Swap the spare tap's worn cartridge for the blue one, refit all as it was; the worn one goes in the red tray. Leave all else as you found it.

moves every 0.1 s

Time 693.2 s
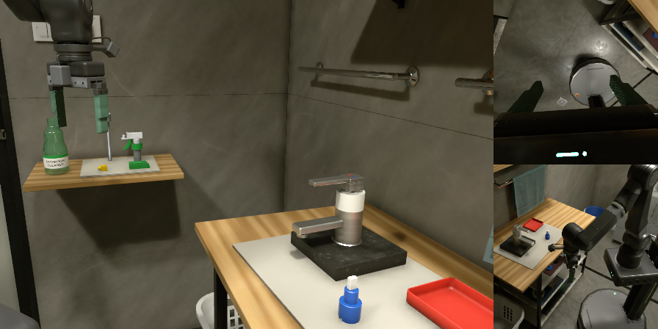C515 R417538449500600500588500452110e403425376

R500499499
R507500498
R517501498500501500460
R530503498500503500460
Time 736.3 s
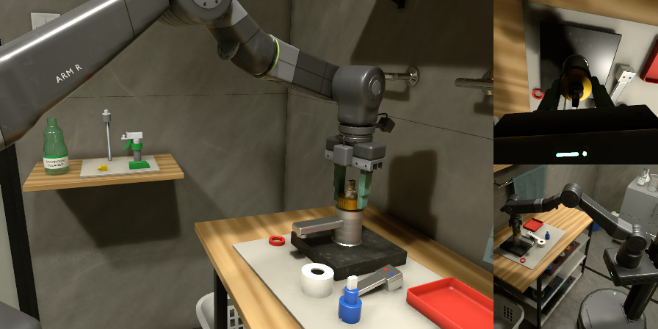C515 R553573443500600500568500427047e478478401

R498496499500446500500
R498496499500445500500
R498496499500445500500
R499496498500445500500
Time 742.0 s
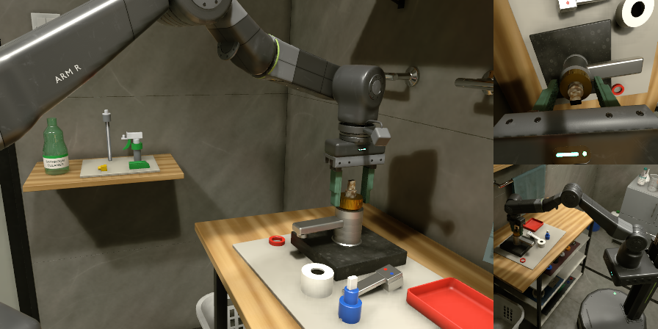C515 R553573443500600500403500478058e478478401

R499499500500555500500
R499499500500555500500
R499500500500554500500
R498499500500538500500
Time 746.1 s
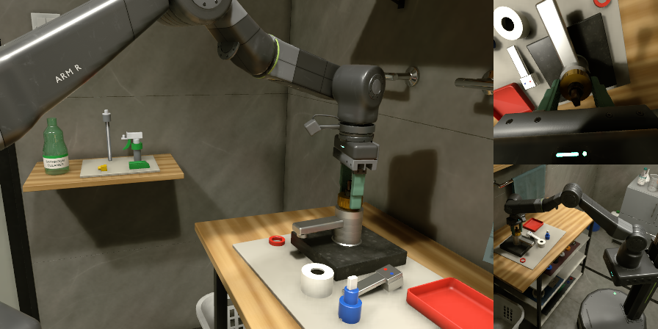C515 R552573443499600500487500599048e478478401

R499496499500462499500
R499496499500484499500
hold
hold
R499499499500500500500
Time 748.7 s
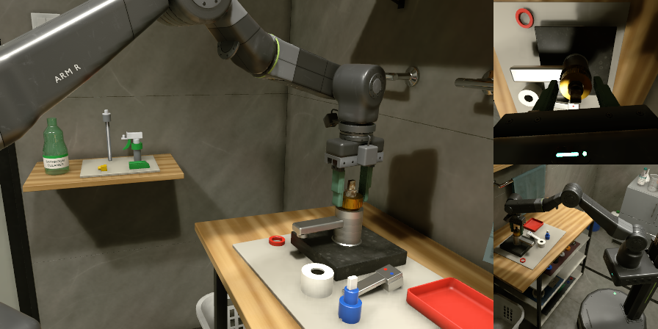C515 R553573443500600500592500538058e478478401

R498500500500553500500
R498499499500536500500
R499498499500514500500
hold
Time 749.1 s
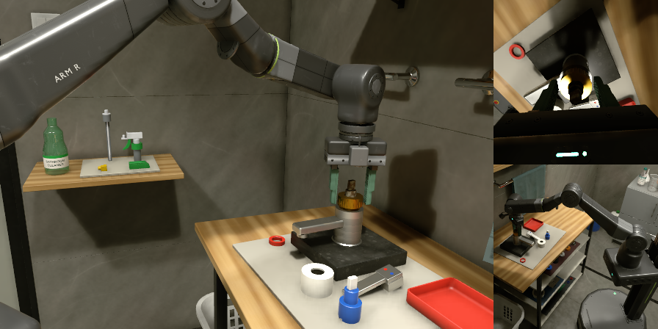C515 R553573443500600500600500497058e478478401

R499499500500500500460
R498499500500500500460
R498499500500500500460
R499499500500499500460
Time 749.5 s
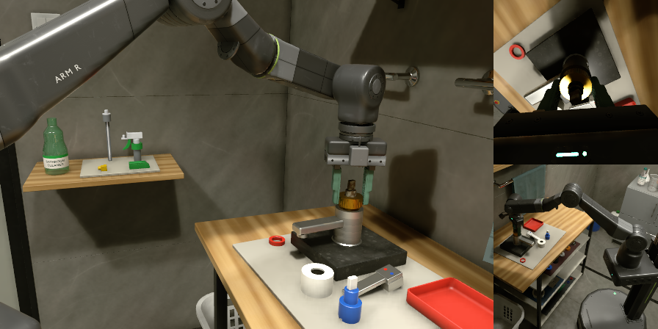C515 R553573443500600500600500497048e478478401

R499499500500498500490
R499499500500481500490
R499498500500460500490
R499498500500448500500
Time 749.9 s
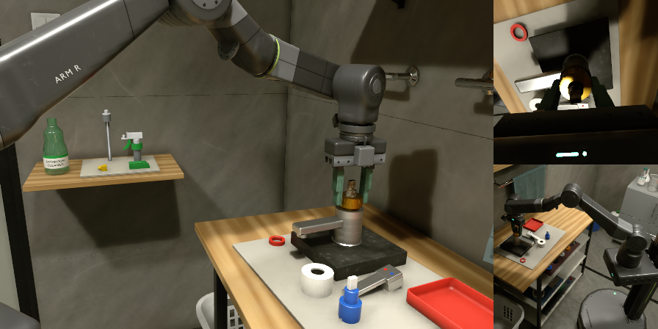C515 R553573443499600500593501536048e478479401

R499498499500446499500
R499497499500446499500
R498497499500445500500
R498497499500445500500
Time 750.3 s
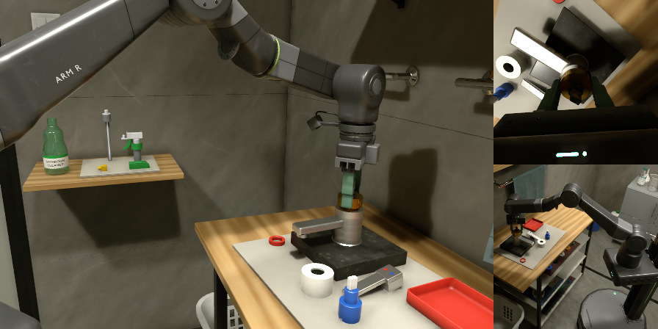C515 R553573443500600500536500593048e478478401

R498496499500445500500
R498496499500445500500
R499498499500447500500
R499499500500465500500
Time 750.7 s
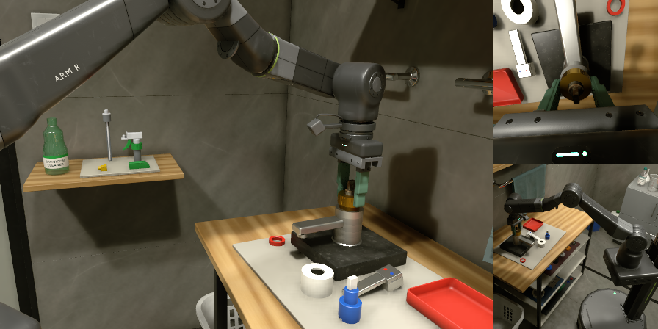C515 R553572443500600500459500591048e478478401

R498499499500486500500
hold
hold
R499488499500507500500
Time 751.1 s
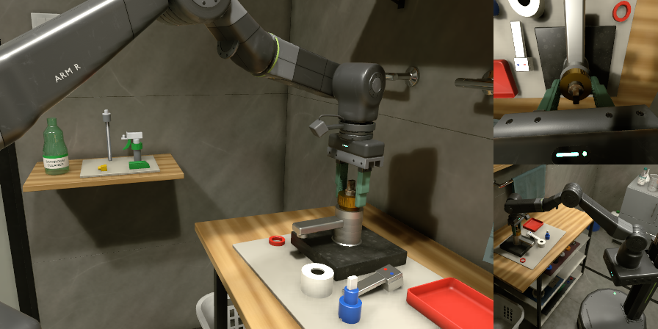C515 R553572443500600500455500589048e478478401

R499476499500515500500
R499466500500528500500
R498465499500539500500
R500469491500547500500
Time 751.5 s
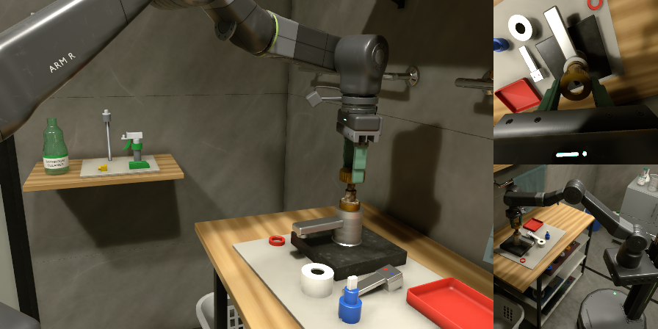C515 R553558442500600500501500600048e476473399

R502478480500551500500
R504494468500553500500
R505509461500553500500
R506519459500553500500
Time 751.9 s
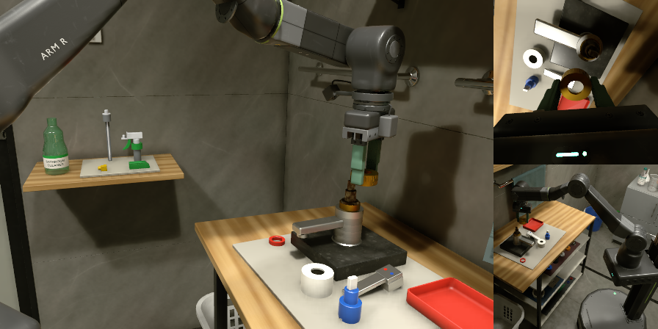C515 R555558428500600500573500568048e476466392

R505523461500552500500
R505525463500552500500
R505527464500553500500
R504529464499553500500
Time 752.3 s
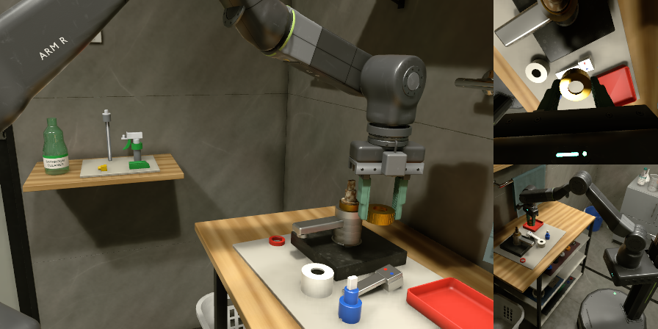C515 R558570411500600500600500495048e481466385

R504530466499553500500
R504532468500553500500
R504534469500551500500
R503535472500545500500
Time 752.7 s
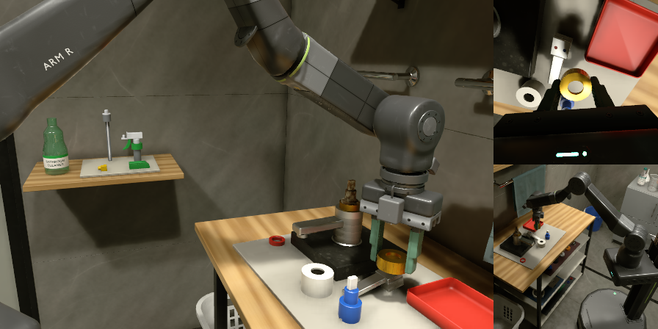C515 R560585397499600500567500426048e487471380

R503536476500537499500
R501531485500524499500
R499525493500512500500
R499516498500505500500
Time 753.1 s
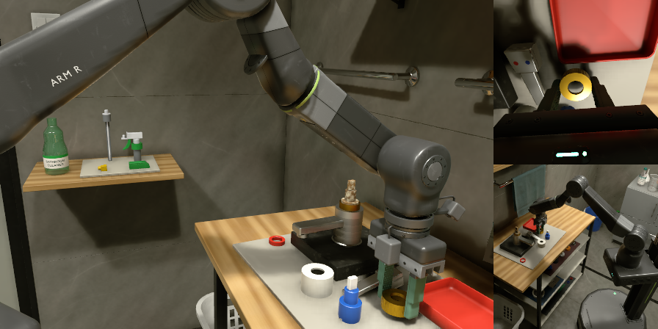C515 R561599392500600500541500409048e492478378

R500510499500501500517
R499504499
hold
hold
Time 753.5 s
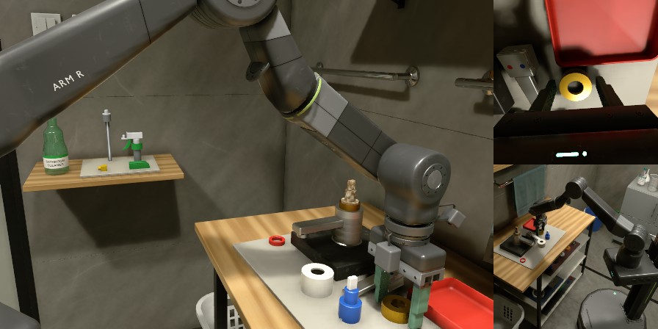C515 R561600392500600500541500409065e493480379

R499499500
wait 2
R499489500
R499478501
R497467506
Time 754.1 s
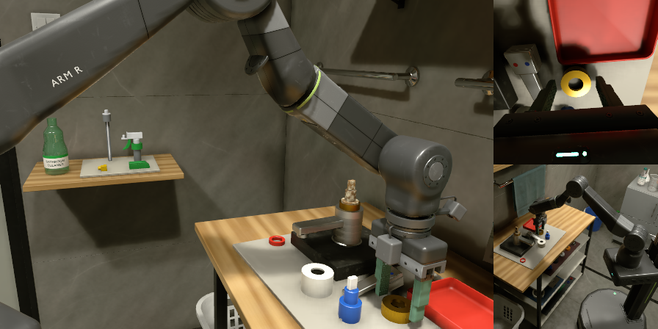C515 R561596392500600500541500409065e492477378

R496461513500500500476
R495460523
R494463530
R493466535
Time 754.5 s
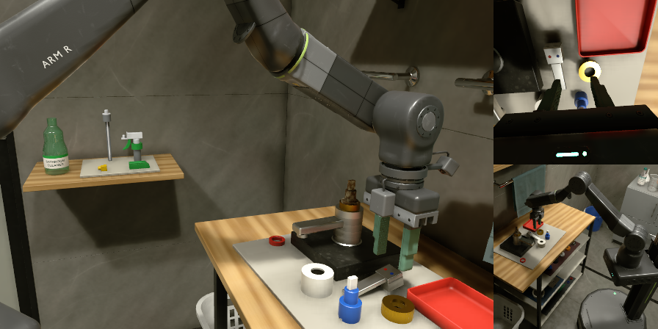C515 R560582400500600500541500409048e485469381

R493468537
R492470538
R492472539
R492473541
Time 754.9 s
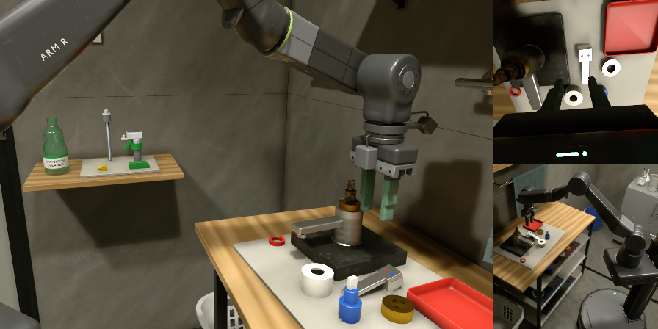C515 R557568416500600500541500409041e479467387

R492475541
R492478541
R492482540
R493491533
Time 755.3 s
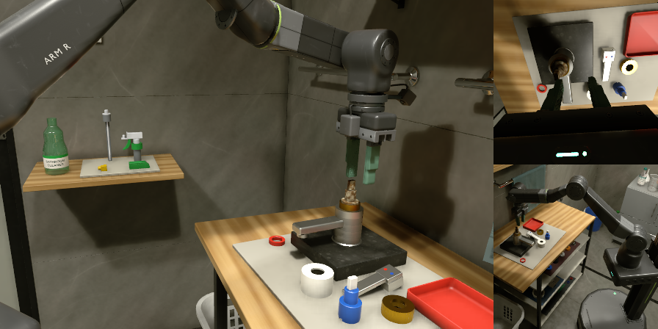C515 R554557437500600500541500409041e476469395

R495499522
R497501510
R498499503
hold
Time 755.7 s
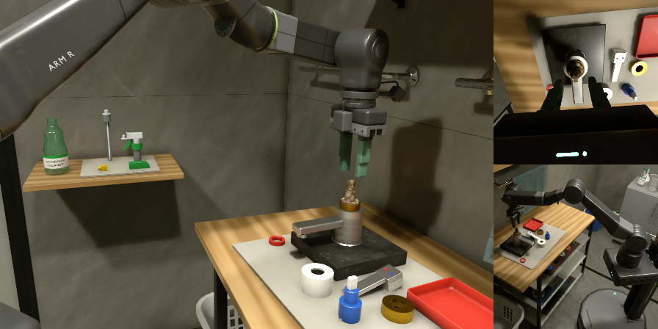C515 R553557443500600500541500409041e475472399

hold
R499508499
R499516499
R499520500
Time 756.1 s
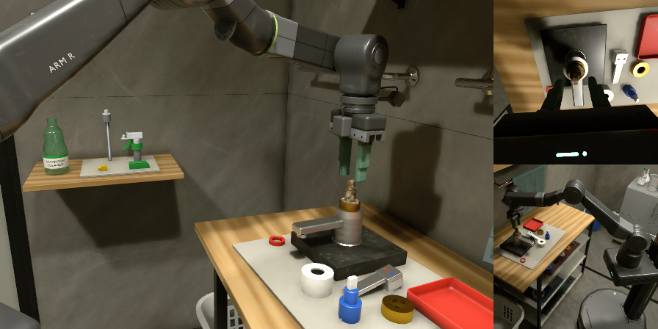C515 R553561443500600500541500409041e476473399

R499520500
R498518499
R498513499
R499509499
